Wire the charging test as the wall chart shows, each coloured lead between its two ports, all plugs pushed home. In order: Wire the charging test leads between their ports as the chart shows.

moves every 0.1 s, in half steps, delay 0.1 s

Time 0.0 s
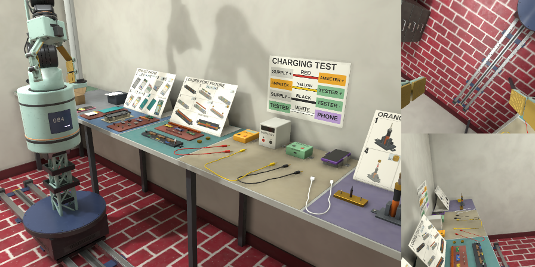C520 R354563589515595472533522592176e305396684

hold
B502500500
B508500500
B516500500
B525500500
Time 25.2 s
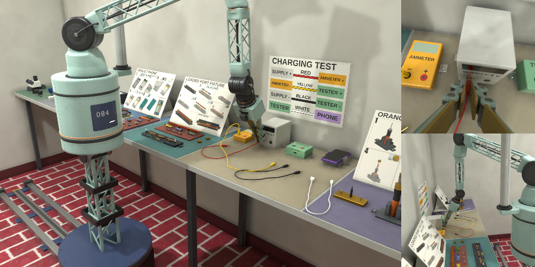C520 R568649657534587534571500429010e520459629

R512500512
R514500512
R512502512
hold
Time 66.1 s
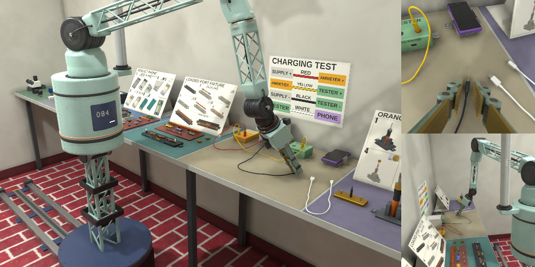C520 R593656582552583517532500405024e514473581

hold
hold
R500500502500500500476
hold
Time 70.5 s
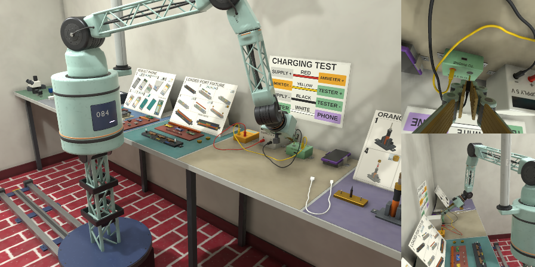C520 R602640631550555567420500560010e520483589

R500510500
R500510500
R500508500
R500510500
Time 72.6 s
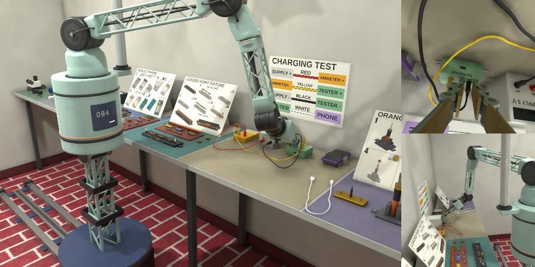C520 R602646631550555567420500560020e521489588

R498498498
R492490489
R483482478
R472468464503504506500
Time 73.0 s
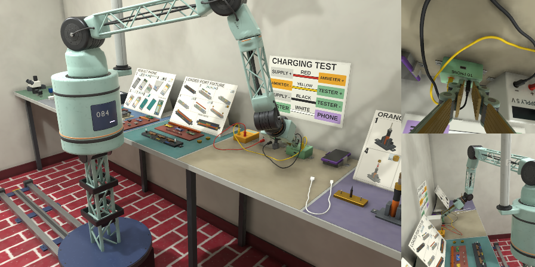C520 R600644629550555567420500560019e520486586

R467458454508508513500
R467450456518516528500
R470450462527524542510
R484456464532528550500
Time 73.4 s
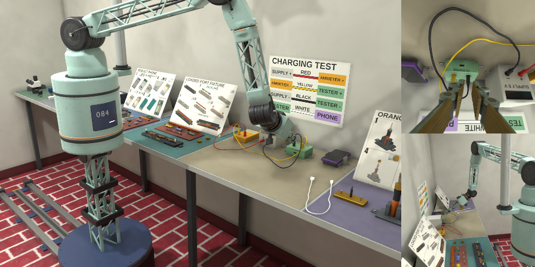C520 R594634620549556567430479569019e515476579

R500464462530530550500
R510478458530530550500
R512488460528532548500
R512494456526532549500
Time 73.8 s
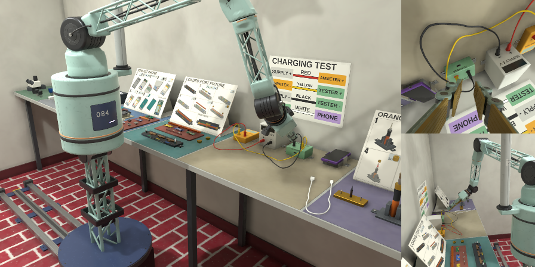C520 R595629612544558568462443573029e512473575

R512498456523534547500
R512500456521534547500
R510500460519536548500
R512500460519536548500
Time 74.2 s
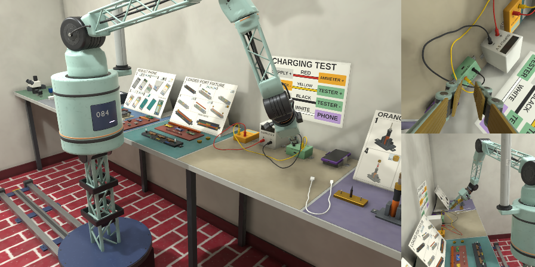C520 R597629603540561568498426568029e510474572

R510500460517538548500
R510502458515538548500
R510502460515538548500
R512504460513540549500
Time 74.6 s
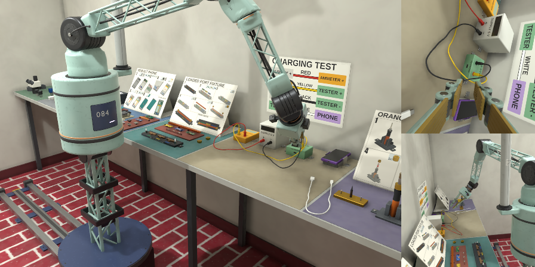C520 R599629594534566566547427550029e509476569

R512508460511540547500
R510508460511542545500
R510512458509544547500
R510514458509544547500
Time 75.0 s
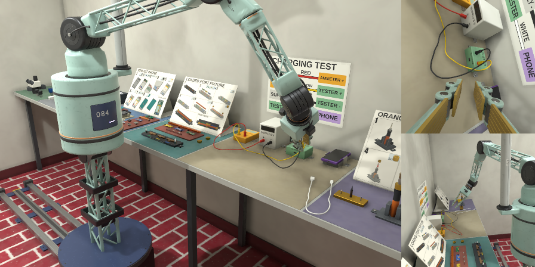C520 R601631585529572563581446524029e509479567

R512516458507546545500
R512520456505548544500
R513522454502548542500
R513528454502548540500
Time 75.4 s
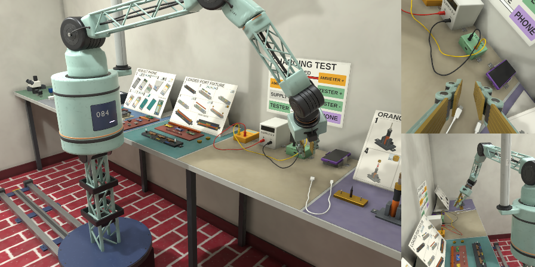C520 R604634576525578558597476491029e510484565

R512530456501544536500
R510526460500538528500
R509522468499528520500
R507516477498520512500
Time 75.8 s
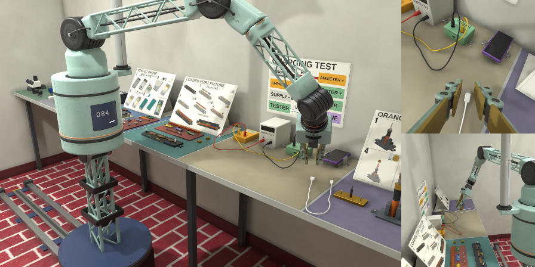C520 R606640567521582553594498465029e511491564

R504508487499510504500
hold
hold
hold
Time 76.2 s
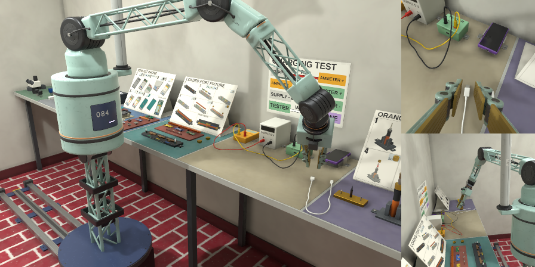C520 R606641565522583552592500461029e511492563

hold
R500504500
R500516502
R500532502
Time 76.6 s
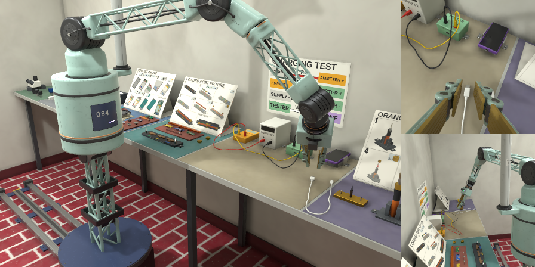C520 R606642566522583552592500461029e511493563

R502548500
R502554498
R502548498
R500538500
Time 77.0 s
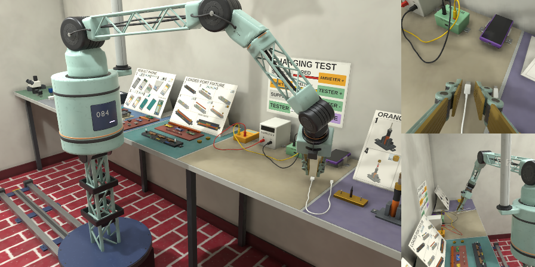C520 R606653566521583552592501461029e512502563

R500524500
R500516500
hold
hold
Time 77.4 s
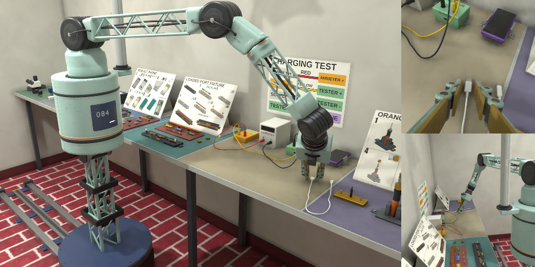C520 R606656566522583552592500461029e512505563

hold
R500500500500500500490
R500500500500500500490
R500500500500500500471
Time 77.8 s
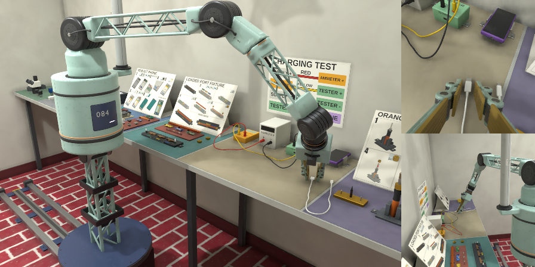C520 R607656566522583552592500461025e512505563

hold
hold
hold
hold
hold
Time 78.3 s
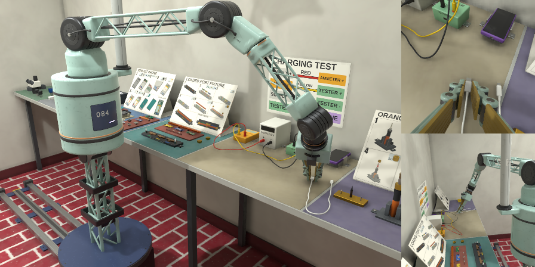C520 R607656566522583552592500461015e512505563

R500486500
R500470500
R498446502500504498500
R497434509502510498500
R489426534506516497500
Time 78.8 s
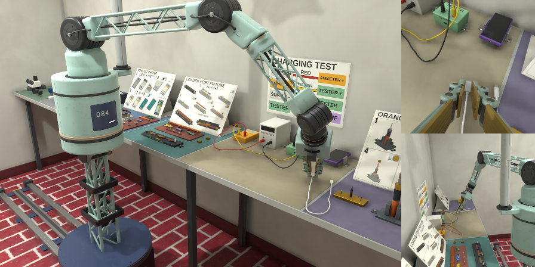C520 R607648566525582551591498458015e511493563

R477432564510518497500
R469456592510522499500
R463478603509524503500
R462494609505522507500
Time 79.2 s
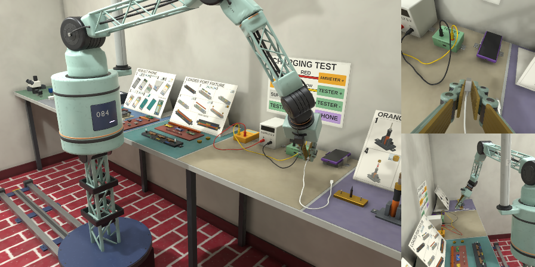C520 R601637580536579550583498444015e509472571

R462498611503520508500
R466500610497516509500
R474506611495514509500
R499522603493508507500
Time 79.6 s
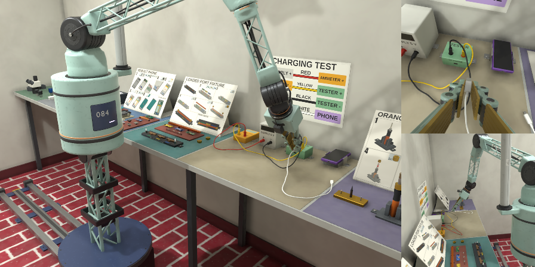C520 R594636603541580544573501432015e512461587

R521540588492504503500
R527558557496500503500
R516560528
R507550509
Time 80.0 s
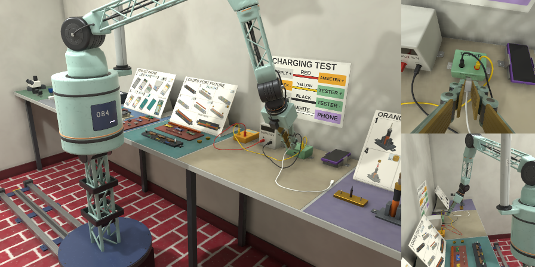C520 R597645619538584539571501430015e519468599

R502536502
R500516498
hold
hold
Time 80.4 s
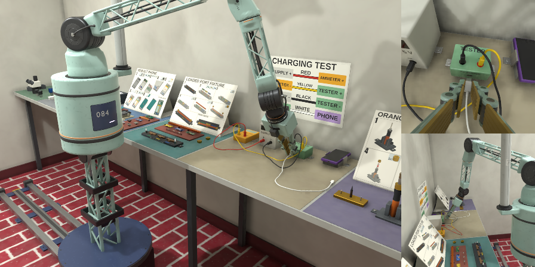C520 R597652620540583540571500429015e520473598

R500500500
R503502504
R507502505
R509500507
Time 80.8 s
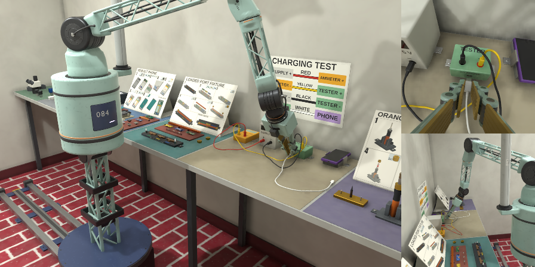C520 R598652620539583540571500429015e520473599

R507500507
R507500509
R507500509
R509500509
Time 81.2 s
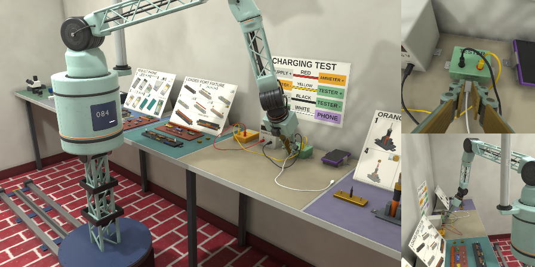C520 R599652622539583540571500429015e521473600

R512500510
R514500512
R512500514
hold
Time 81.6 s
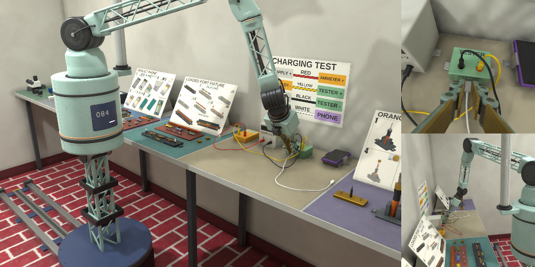C520 R600651623538583539571501430015e521473601

R507502509
hold
hold
R505500503
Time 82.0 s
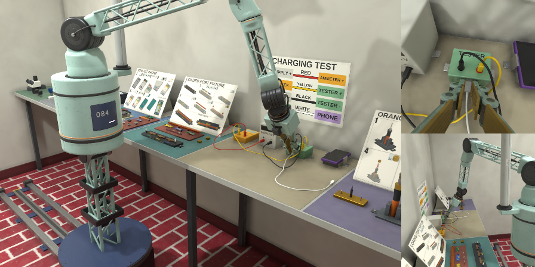C520 R601652623538584539571501429015e521473602

R500502502501500496510
R500502500502500498509
hold
hold
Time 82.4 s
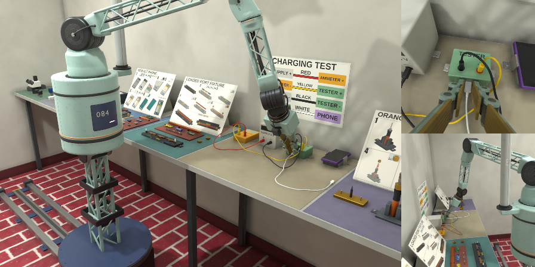C520 R601652623540583539571500429024e521474601

R498496500
R493486495
R488474488
R478456477
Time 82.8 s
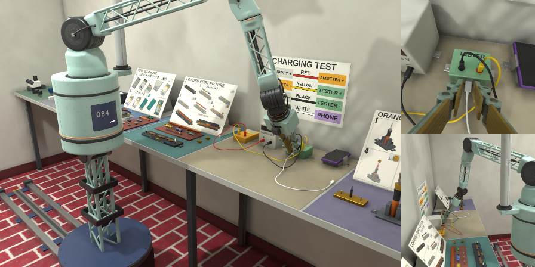C520 R599649622540583539571500429024e520471600

R473438470
R472422452502500500500
R482416432506502501500
R509434414508502501500
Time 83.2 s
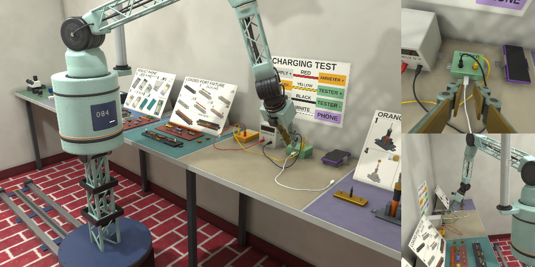C520 R594634612541582540570500428024e513457593

R540460403508500499500
R566486399506496497500
R574498400504496497500
R572510402502496498500
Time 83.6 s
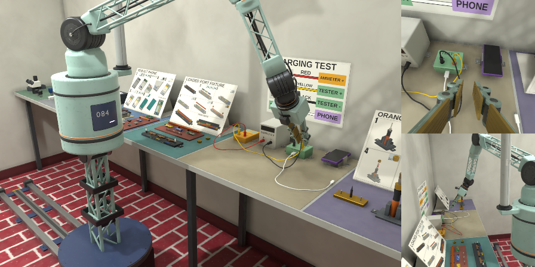C520 R606629591541580544571502430024e510463580

R570520400500496498500
R564532401498498498500
R557540406496500499500
R547540422495502497500
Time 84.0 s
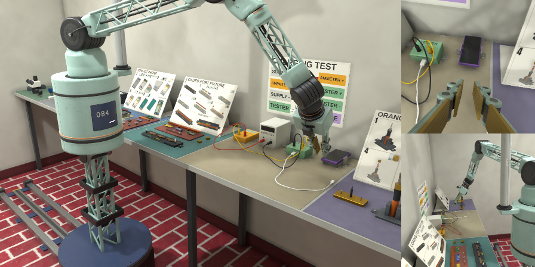C520 R619635571537582545574504433024e512483570

R537536438495502495500
R526528456495504493500
R518520473495504493500
R510510488
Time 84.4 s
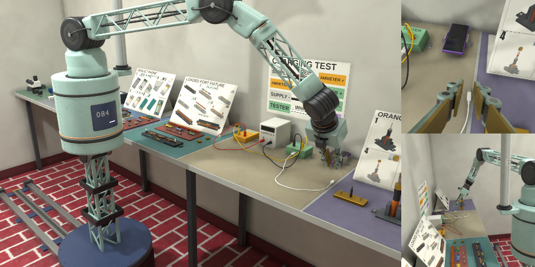C520 R624641561538582543574502432024e513495566

hold
hold
R500498500
R500502500
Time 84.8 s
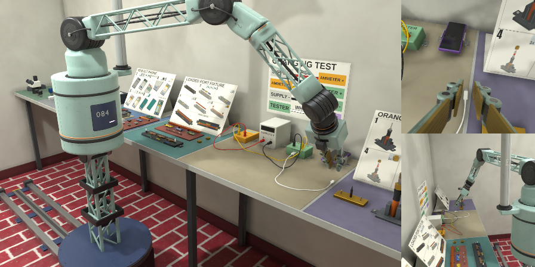C520 R625641560539582542573500432024e512494566

R498516500500498500500
R498532500500494500500
R500548500500490500500
R502554500500490500500
